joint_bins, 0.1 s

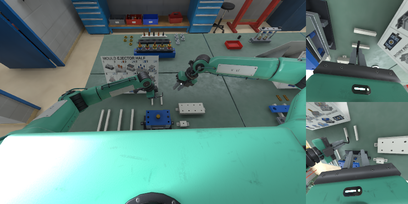R joints 85 52 -104 113 -88 55 -123, 516 -170 212, 0 39 -92, -1 -92 -39, 24. L joints 52 22 -77 96 61 -73 159, 520 -31 103, 1 -32 -95, 100 -1 1, 6. Torso joints 827. Base. Head -2 61. Camera 122 -4 750, 48 -1 -88, -3 -100 0

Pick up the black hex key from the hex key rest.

120 126 133 126 137 114 119 57 122 136 137 135 140 142 118 0 128 128 128 128 128 128
